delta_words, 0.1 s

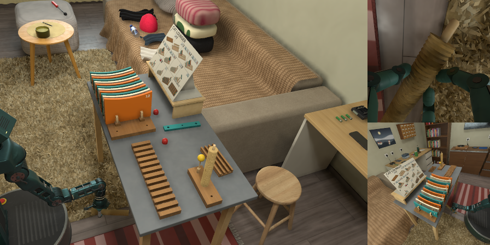R -329 1884 1198, -1 98 21, -4 -21 98, 36, tips 0 -38 154, 18 10 149, -17 10 149. Base. Camera 2014, 8 66 75, 99 -11 0

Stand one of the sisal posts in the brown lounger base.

R right 1 up 2 tipaway 0 close 15t500535486i479487486m522488485
